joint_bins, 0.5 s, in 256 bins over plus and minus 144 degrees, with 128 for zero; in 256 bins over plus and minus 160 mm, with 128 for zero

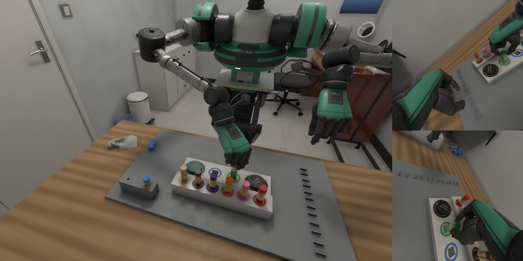R joints 91 27 -104 93 67 -40 29, 516 42 878, 0 0 -100, 66 75 0, 6, tips 15 32 124, 16 61 125, 7 44 67, -10 40 60, -21 39 54. L joints 37 76 -35 136 51 -74 56, 427 243 971, -1 -1 -100, -100 -1 1, 15, tips 15 -26 125, 16 -68 126, 6 -43 74, -10 -40 66, -21 -39 60. Torso joints 275. Base. Camera 928 51 1292, -77 -26 -59, -32 95 0

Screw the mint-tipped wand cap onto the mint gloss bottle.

125 122 130 130 110 104 171 0 129 133 127 129 123 126 128 129 125 128 129 127 128 129 126 128 128 128 128 128 128 128 39 128 128 128 128 128 128 128 128 128 128 128 128 128 128 128 128 128 128 128
